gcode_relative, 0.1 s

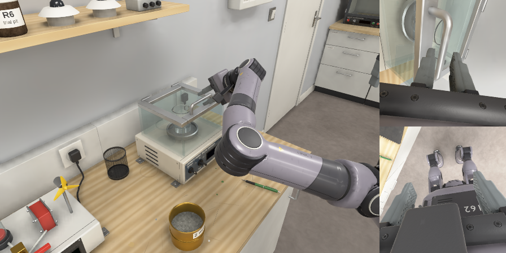R 340 28 395, 0 0 -100, 0 -100 0, 94. L 471 552 299, 56 54 -63, 44 45 78, 26. Camera -318 659 708, 83 -6 -55, -7 -100 -1

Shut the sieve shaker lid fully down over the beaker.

T2 G91 G1 X-9.3 Y-9.3 Z10.8 A0.1 B0.1 C0.0 S65.8
